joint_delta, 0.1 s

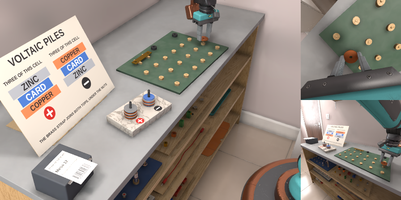R joints 11 13 98 0 69 -3, 757 -130 49, 0 1 -100, 14 99 1, 40. Camera -182 1039 775, 60 -54 -59, -67 -75 1

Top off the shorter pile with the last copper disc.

R473471483500546527461
